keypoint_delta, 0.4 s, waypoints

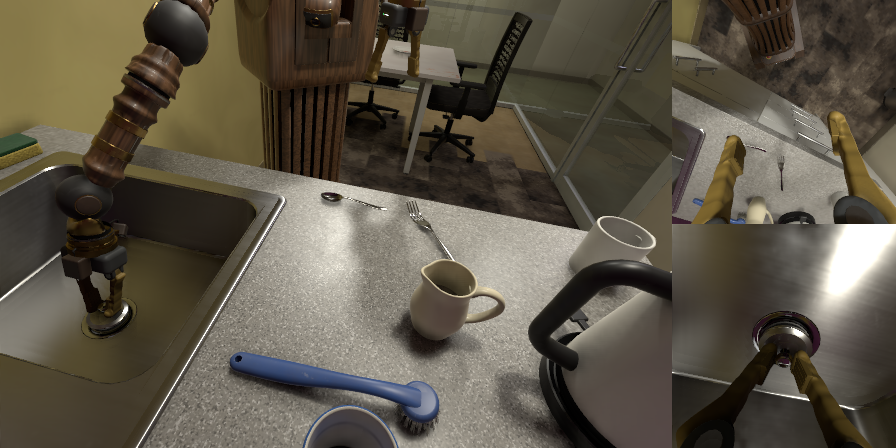R -380 533 364, -6 96 -27, 98 0 -21, 19. L 138 190 735, 0 100 0, 85 0 53, 100. Camera 1309, 5 64 77, 100 -8 0

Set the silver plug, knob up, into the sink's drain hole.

R500518501519499495482499503 L500500500500500500500500500
